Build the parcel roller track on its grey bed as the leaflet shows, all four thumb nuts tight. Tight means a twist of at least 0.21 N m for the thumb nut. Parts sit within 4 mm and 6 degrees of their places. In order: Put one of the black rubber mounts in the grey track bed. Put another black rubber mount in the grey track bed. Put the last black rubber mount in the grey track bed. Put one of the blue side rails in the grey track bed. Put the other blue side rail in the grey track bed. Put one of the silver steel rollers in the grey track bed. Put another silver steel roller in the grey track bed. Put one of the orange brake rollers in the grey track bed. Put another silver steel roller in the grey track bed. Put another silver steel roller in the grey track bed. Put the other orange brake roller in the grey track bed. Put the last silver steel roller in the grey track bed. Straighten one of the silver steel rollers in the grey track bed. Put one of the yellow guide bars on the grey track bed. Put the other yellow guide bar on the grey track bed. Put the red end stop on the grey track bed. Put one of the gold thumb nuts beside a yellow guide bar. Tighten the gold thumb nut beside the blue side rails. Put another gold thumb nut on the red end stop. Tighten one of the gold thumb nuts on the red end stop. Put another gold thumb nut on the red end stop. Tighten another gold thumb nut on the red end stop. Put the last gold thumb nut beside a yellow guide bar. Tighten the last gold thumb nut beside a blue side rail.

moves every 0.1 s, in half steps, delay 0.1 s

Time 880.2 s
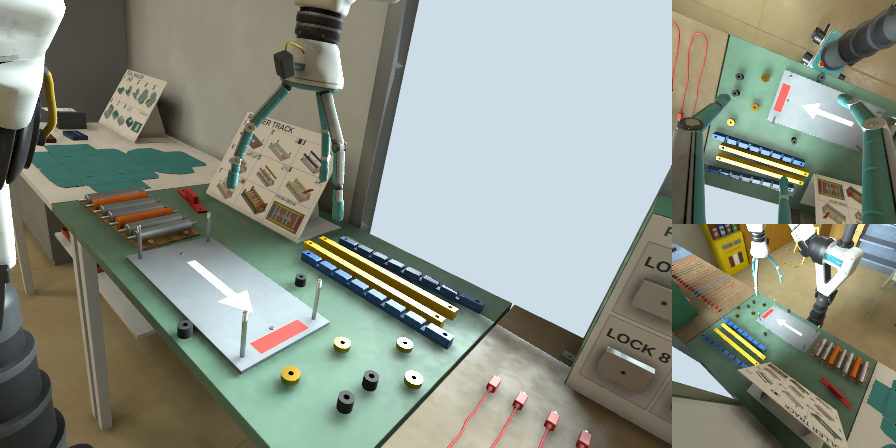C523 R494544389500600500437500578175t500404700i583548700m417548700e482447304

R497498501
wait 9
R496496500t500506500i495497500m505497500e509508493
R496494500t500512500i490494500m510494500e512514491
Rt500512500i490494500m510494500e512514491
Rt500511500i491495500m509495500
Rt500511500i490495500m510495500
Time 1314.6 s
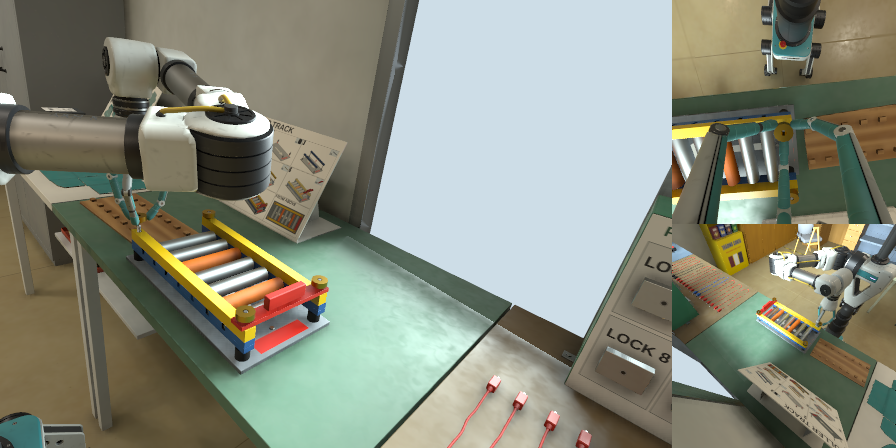C523 R412587431500600500478500598024t500483699i515509700m483510699e472529369

R497512501
R497512501
R498512499
hold
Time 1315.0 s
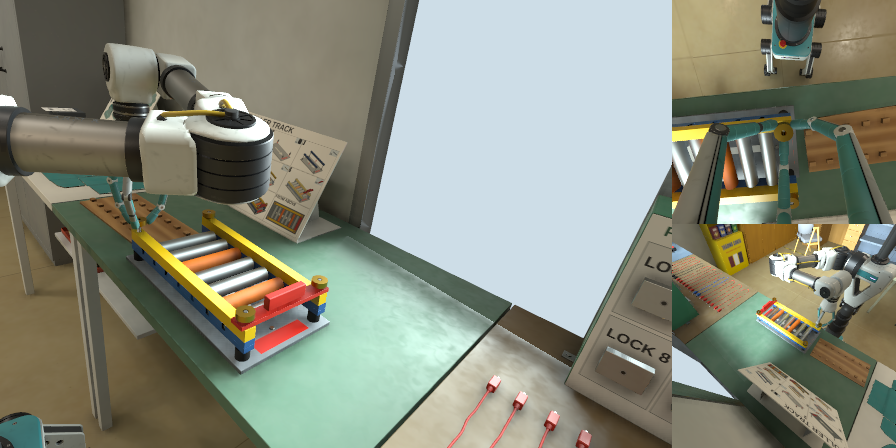C523 R412589431500600500478500598024t500483699i515509700m483510699e472530369

hold
hold
R497500501t499508498i489493496m513493495
R497504501500508500500t499510497i486492495m516492494
R496504502500546500500
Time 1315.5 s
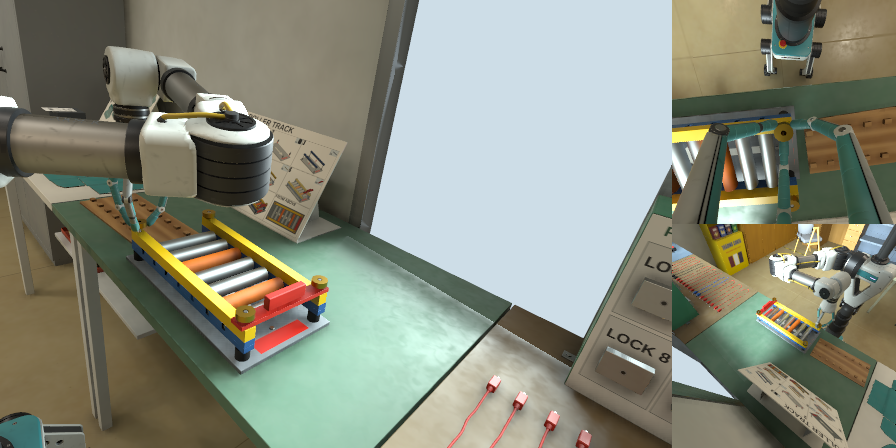C523 R412590431500600500478500598023t500483699i515508700m483510699e472531368

R496500502500592500500
R496498502500622500500i484494495m515491495e501490494
R496498502500634500500
R496498502501636498500
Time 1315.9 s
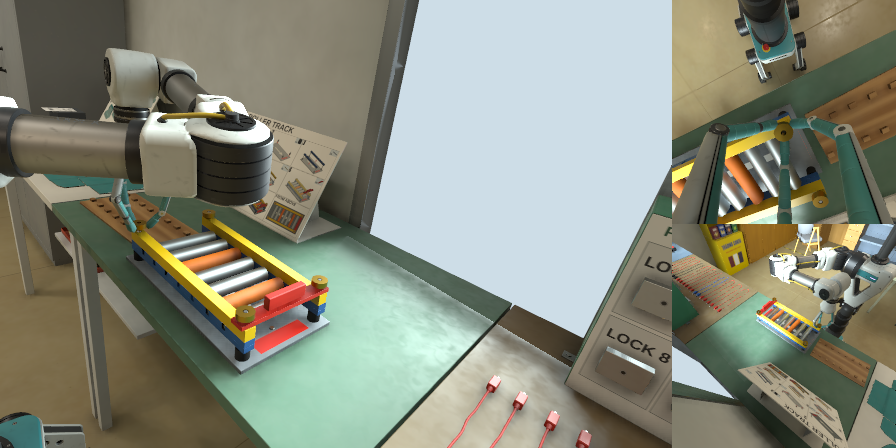C523 R412590431500600500532500595023t500483699i515507700m484511699e472530369

R496498502500638500500t499511497i483494494m516490494
R498498503502638501500t499513496i481492493m518488493
R498498503502638501500t499511497i483493494m516489494e502488489
R499498502501638498500t499512496i482492493m518488492
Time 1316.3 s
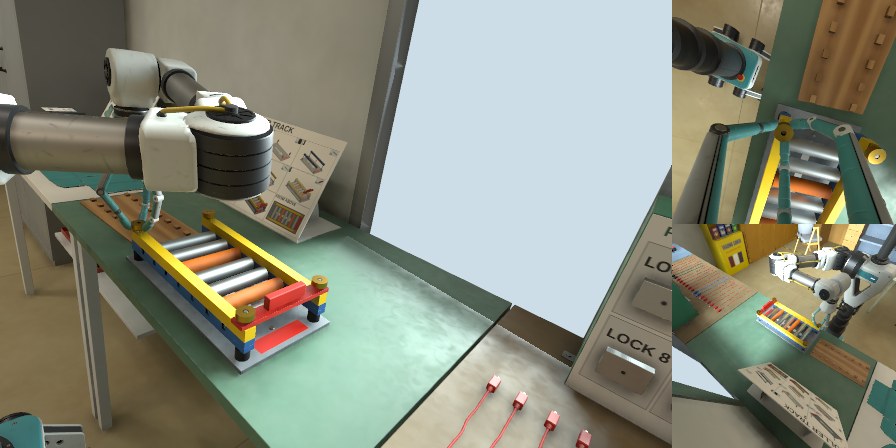C523 R412590432500600500592500538023t500483699i515508699m483510699e472528368

R499498502500638500500t499514496i480491493m521487492
R499498502500638500500t499512497i482492494m518488493
R499498502502638501500t499510497i484493495m516489494
R499498502500638500500e502488489
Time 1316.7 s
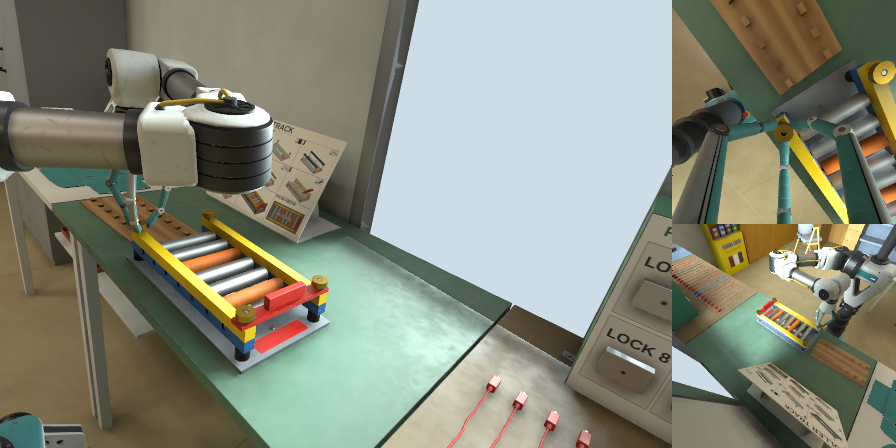C523 R412590432500600500590500456023t500483699i515508699m483510699e472526368

R500498500500638500500t499509497i485494495
R498498499500638500500t499511497i482492494m518488493
R498498499501638498500t499513496i480491493m520487492
R498498499501638498500t499509497i485494495m516489494
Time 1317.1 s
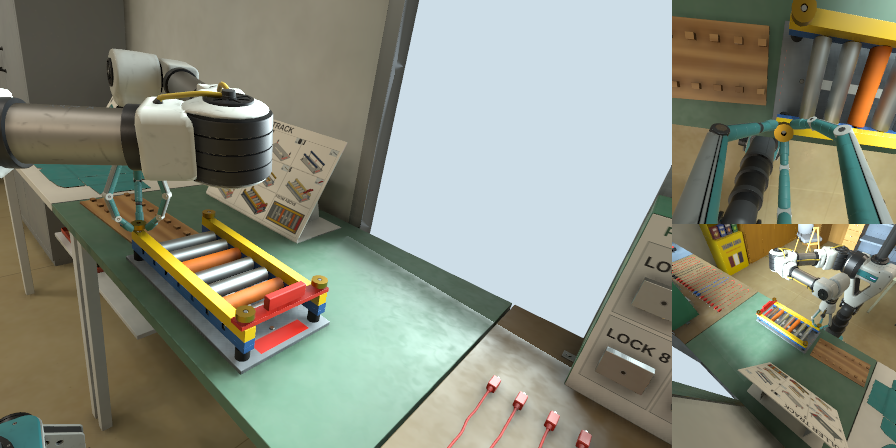C523 R412590432500600500526500403023t500483699i515509700m483510699e472524367

R498498499500638500500e500484488
R497498498500638500500
R497498498500638500500t499511497i482492494m518488493
R496498500500638500500t499512496i480491493m520487492
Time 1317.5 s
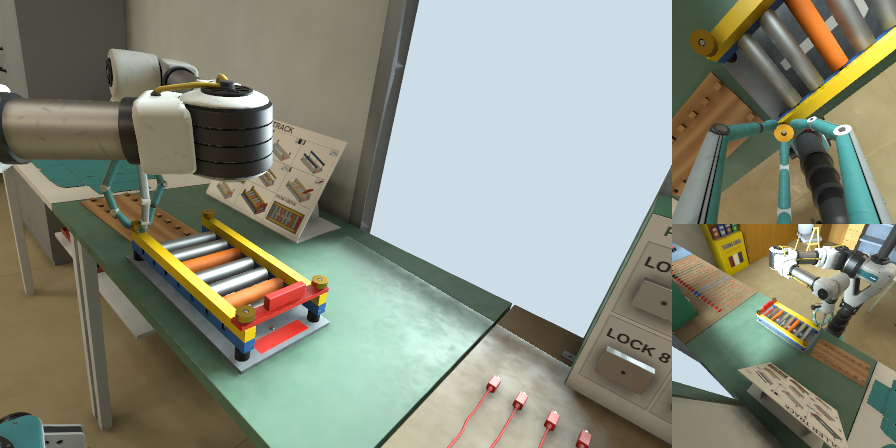C523 R413590431500600500444500417023t500483699i515509700m483510699e472521366

R496498500502638501500t499509498i485494495m516489494
R496498500500638500500t499510497i484493494m517488493e501484491
R496498500500638500500t499512496i481492493m518487492
R495500501500638500500t499514495i479491492m520486491
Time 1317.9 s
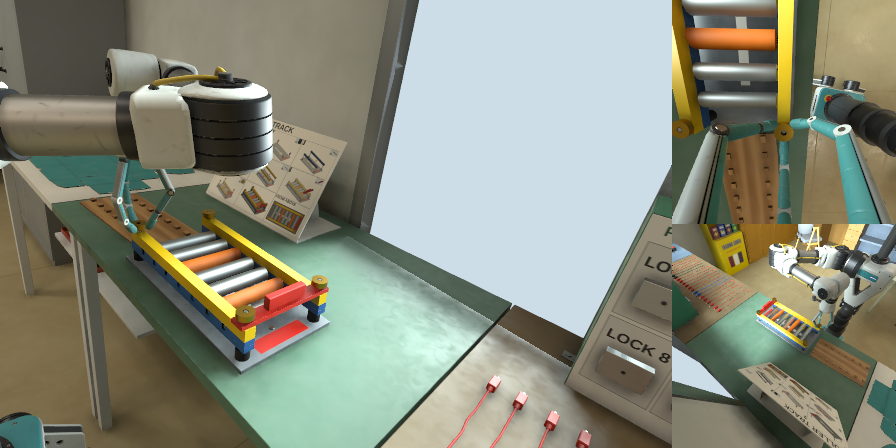C523 R412590431500600500401500487023t500483699i515508700m483510699e472519366

R495498501501630498500i477491491m521486491
R495498501500590500500t499514495
R496498502500544500500
R497498501
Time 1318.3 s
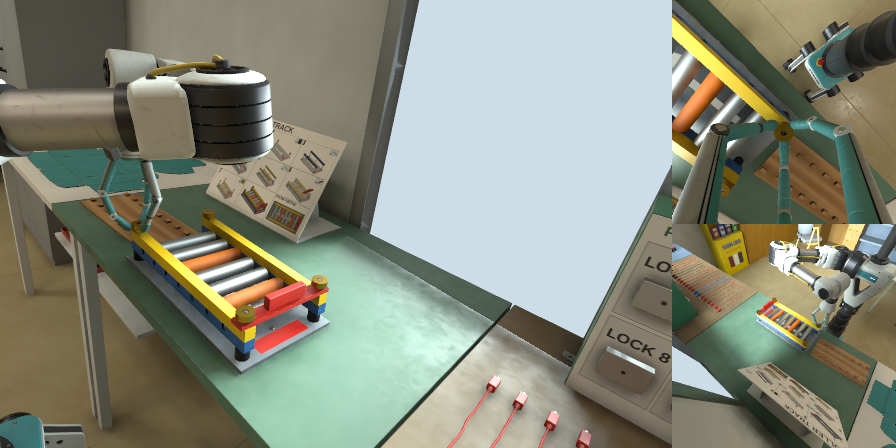C523 R412591431500600500416500555022t500483699i515508699m483510699e471517366

hold
hold
Rt500509497i486495495m513491495
R497496501t500503500i495498499m505497499
R498494503t500499500i501500500m499500500
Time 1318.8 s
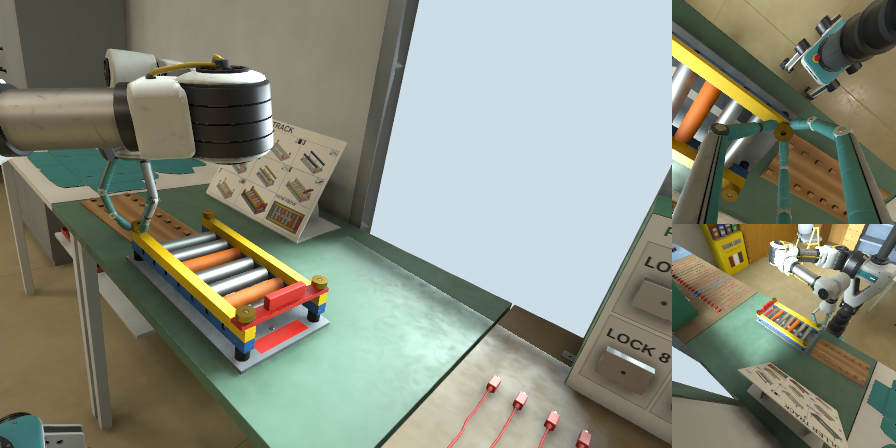C523 R412590431500600500417500555023t500482699i515508699m483510699e471517366

R499492506500494500500t500499500i501501500m499501500
R498494503500452500500t500499499i501501499m499501499
R498496503500406500500t500498500i500501500m498501500e503510495
R497498501501374498500i501501499m498501500
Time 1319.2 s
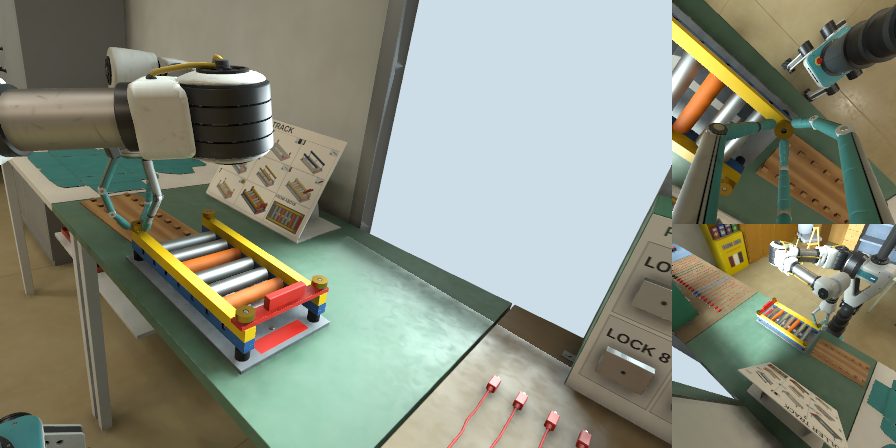C523 R412590431500600500405500532029t500479699i517510700m481511698e471518366

R497498501501364498500t500499500m500500501
R496498500498360499500
R496498500498358499500m501500500e501514498
R497498501498358499500
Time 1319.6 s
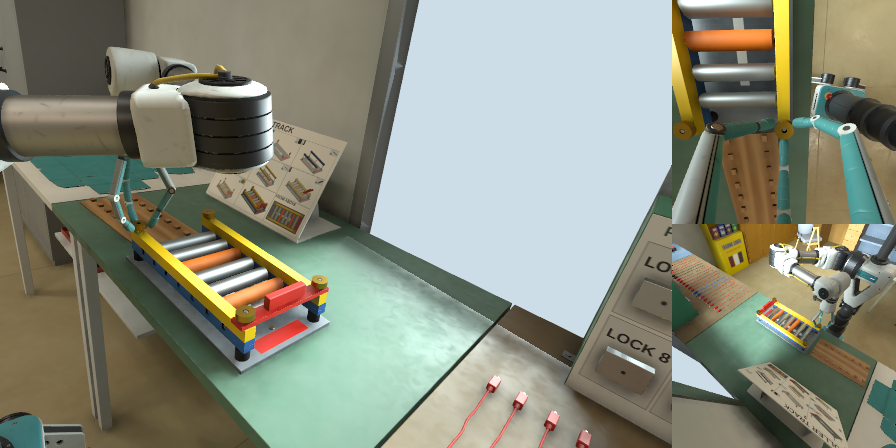C523 R412590431500600500413500450031t500478699i519511699m481511699e472520367

R497498501500360500500t500499500i502501501m499500500
R498500499500360500500
R497498501500360500500
R498498499500358500500t500499500m499501500
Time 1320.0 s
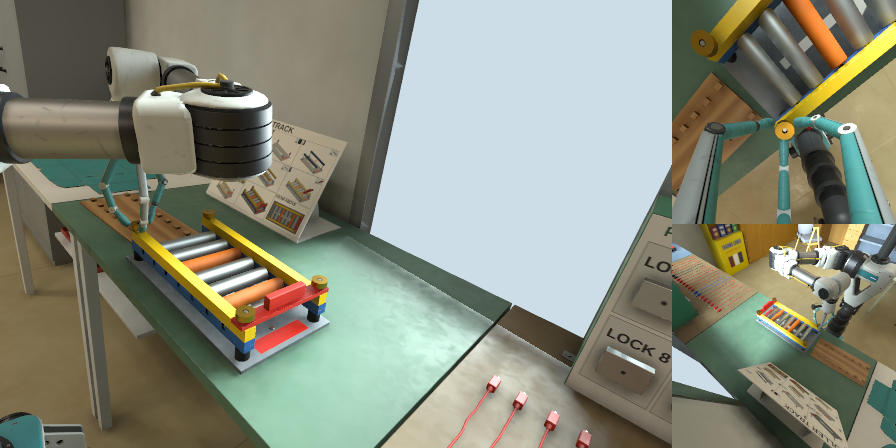C523 R412590431500600500482500402033t500477699i520511700m480511699e472523367

R496498500501358498500e502512497
R497498501501358498500
R497498501500360500500
R497498501498360499500
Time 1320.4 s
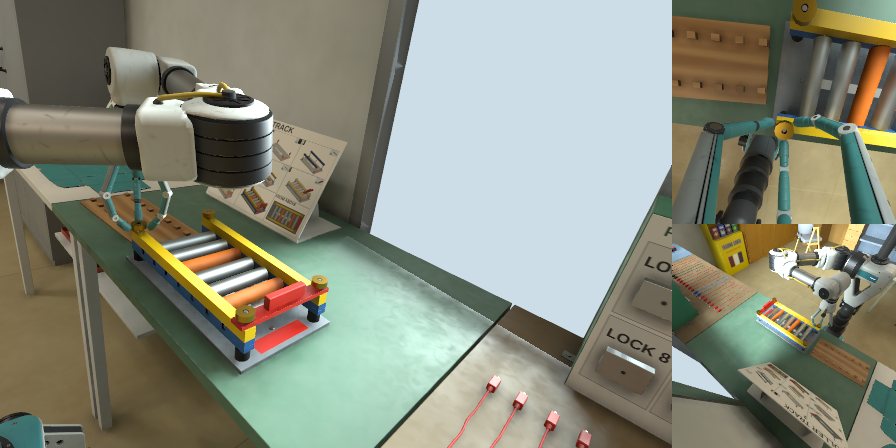C523 R412590431500600500564500423034t500477699i520511700m480512699e472526367

R497498501498360499500e502512497
R497498501500358500500
R497498501500358500500
R498500499500360500500
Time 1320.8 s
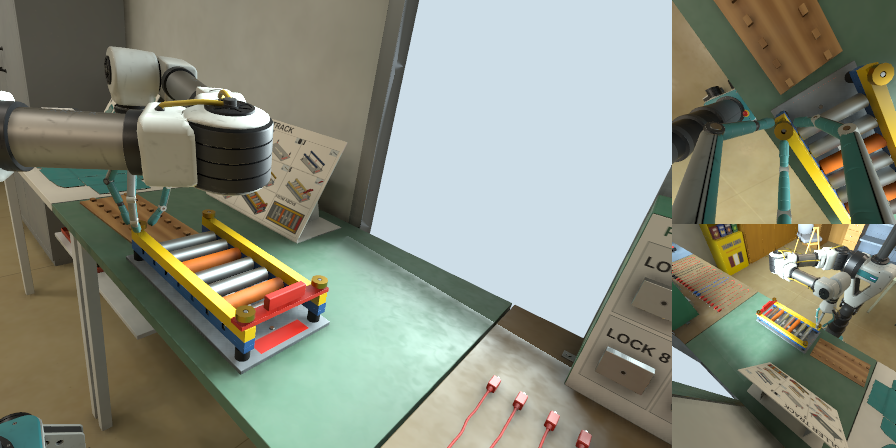C523 R412590431500600500600500500034t500477699i520512700m480512699e472528368

R498500499498360499500e502512497
R496498500498360499500
R496498500500358500500
R497498501500358500500e502510492
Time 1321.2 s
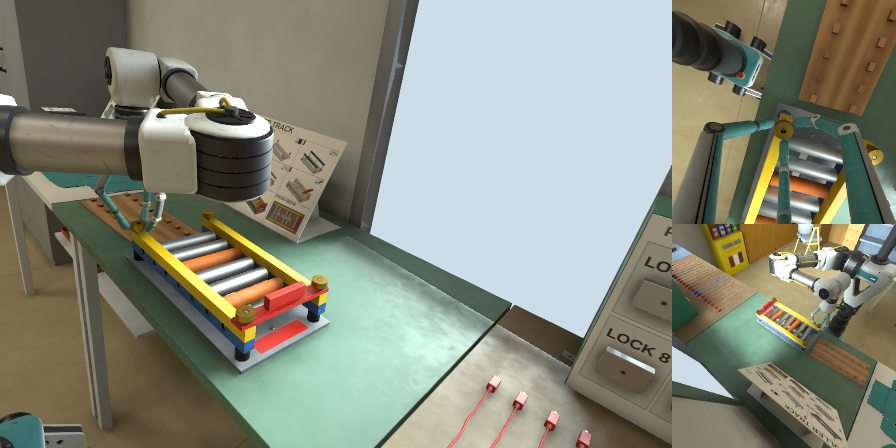C523 R412590431500600500565500576034t500477699i520512700m480512699e472530368

R497498501500360500500
R497498501498360499500
R497498501498368499500t500502500i497498499m502499500
R497500501498408499500t500504500i495497499m504498500
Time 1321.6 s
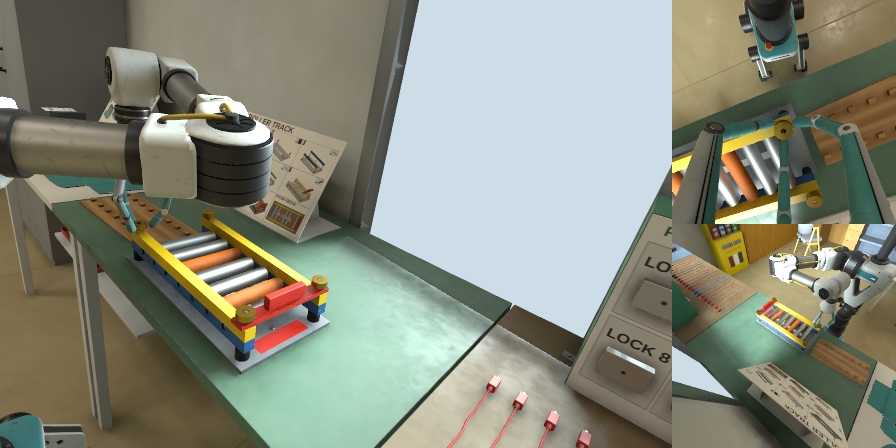C523 R412590431500600500485500599033t500477699i520511700m480512699e472532369

R497500501500454500500i495498500
R497502501t500504500i496498500m504498500
R497502501501504498500t500499500i501501500m504498500
R497502501501548498500m499500500e502496492
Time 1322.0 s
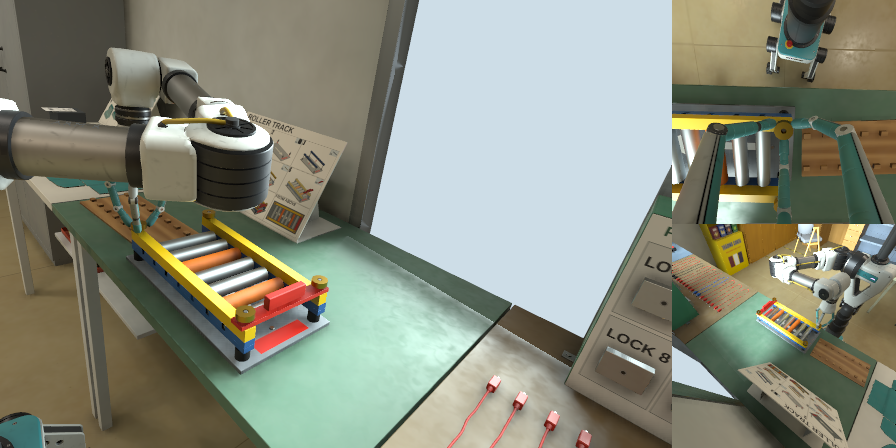C523 R412590431500600500466500594027t500480699i517510700m484510699e472532369

R497500501500594500500t500506498i491495497m506496497
R496498500500628500500t500512497i484491495m513492495
R498498499500638500500t500514496i482489494m516490494e502490489
R497498501500642500500t500510497i486492495m513490495
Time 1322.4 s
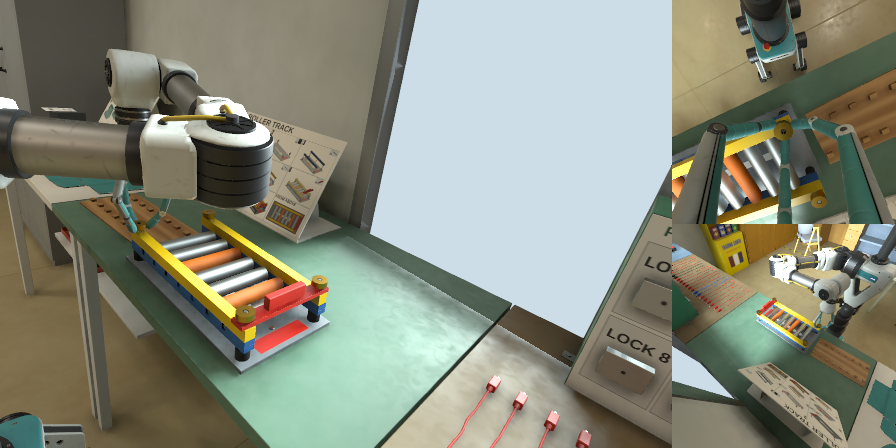C523 R412591431500600500532500595023t500481699i515509699m486510699e472531369

R496498500502642501500t500512496i484491494m514488494
R496498500502642501500t500514496i482490493m516487493
R496498500501642498500t500515495i480488492m518486492e501488494
R496498500500642500500
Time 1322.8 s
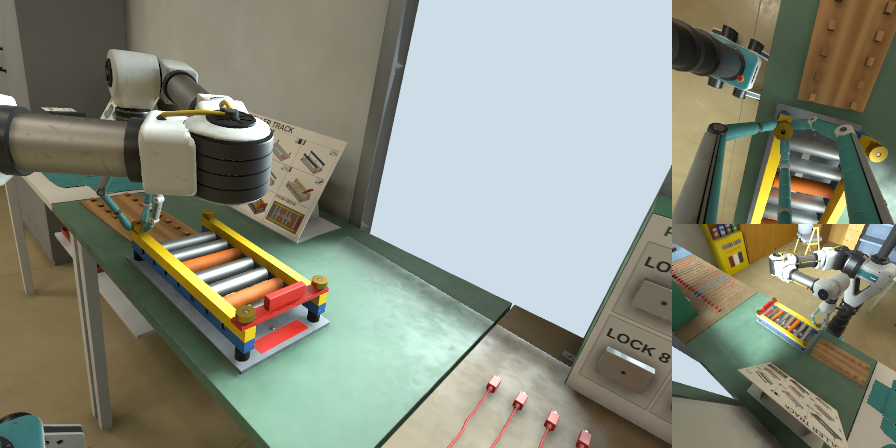C523 R412591431500600500593500536023t500482698i515509699m486510699e472529368

R496498500500642500500t500513496i482489493m516487493
R497498501502642501500t500514495i480488492m518485492
R495498501500642500500e502488492
R495498501500642500500
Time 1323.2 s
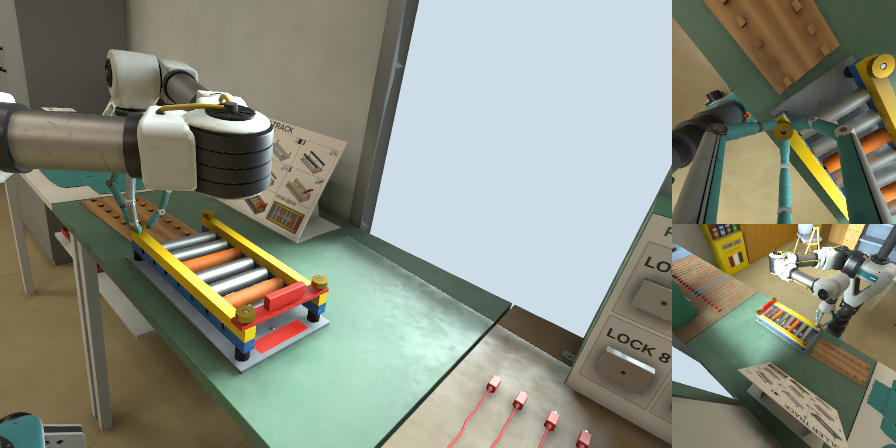C523 R412591431500600500588500452022t500482698i514509699m486510699e472527367

R496498502500642500500t500514496
R496498502501642498500
R496498502501642498500
R496498502501642498500e500484493
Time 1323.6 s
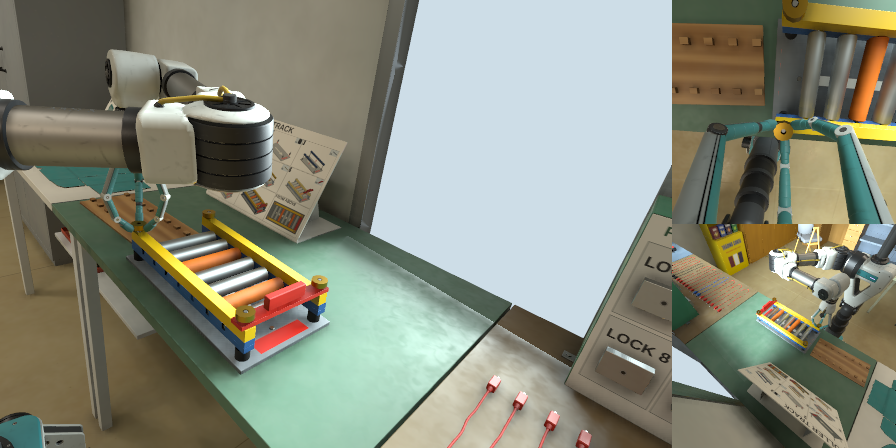C523 R412591431501600500519500402022t500482698i514510699m486510699e472525368

R496498502502642501500
R496498502502642501500
R498498503502642501500m517484492
R498498503500642500500
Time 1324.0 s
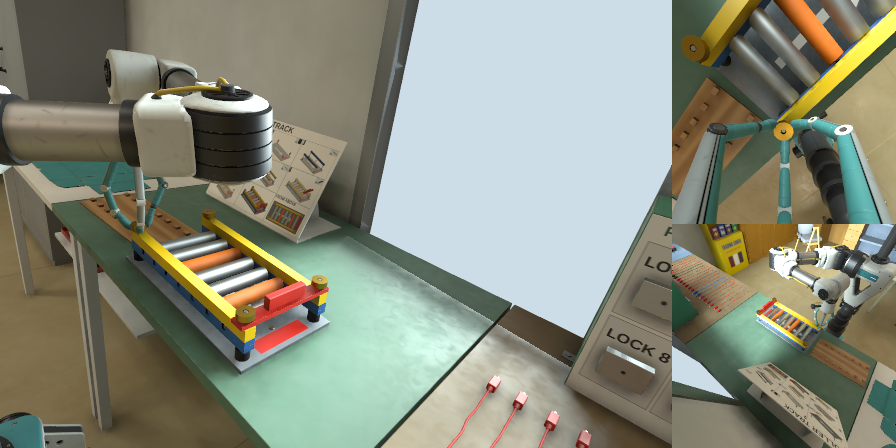C523 R412591431500600500437500423022t500482698i515509699m486510699e472523367

R498498503500642500500e500484493
R498498503501642498500
R498498503501642498500
R499498502500642500500
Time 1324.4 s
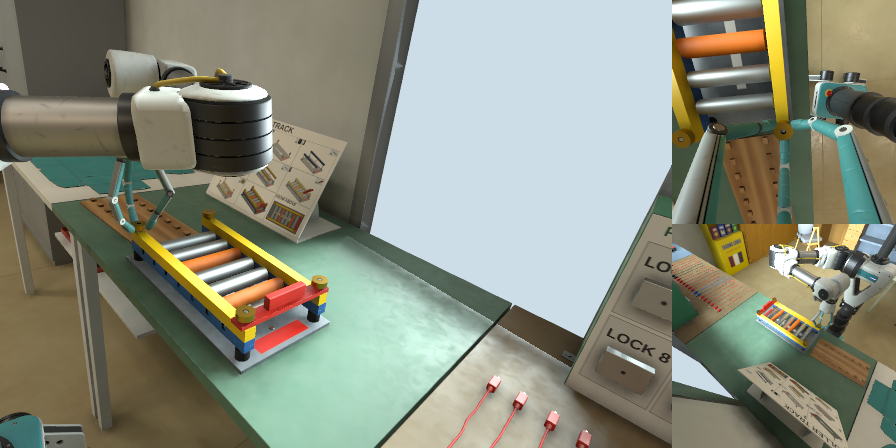C523 R412591431500600500400500499022t500481698i515509699m486509699e471520367

R499498502500634500500
R499498502500594500500
hold
hold
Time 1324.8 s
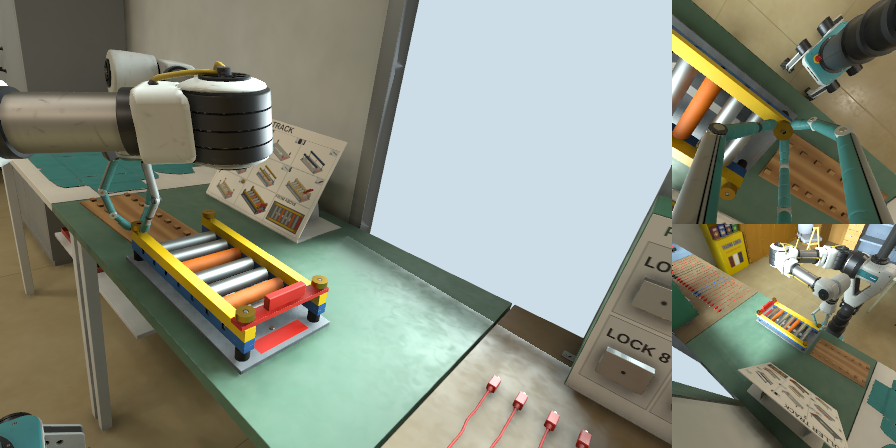C523 R412591431500600500418500557022t500481698i514509699m486509699e471519367

Rt500513496i484490494m514486494
Rt500511497i486491495m512487495
Rt500509498i489493496m510490496
R500496500t500503499i496497499m503497499
Rt500500499i500501500m500501500
R500494500t500499500i501501500m499501500
R497494501500492500500t500498500m498500500
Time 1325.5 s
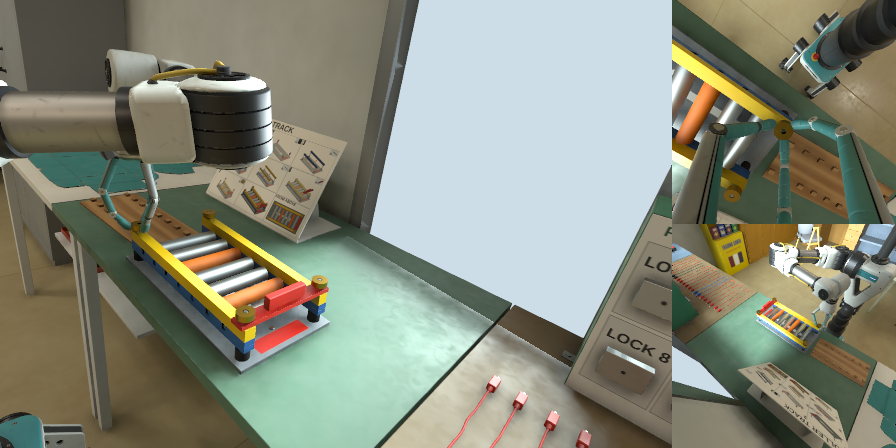C523 R412591431500600500419500558026t500480698i516510700m485511699e471519366

R497494501500452500500t500497500i501500499e501500494
R496496500500406500500t500499500
R497498501500374500500
R496498500500362500500t500501500m499501500
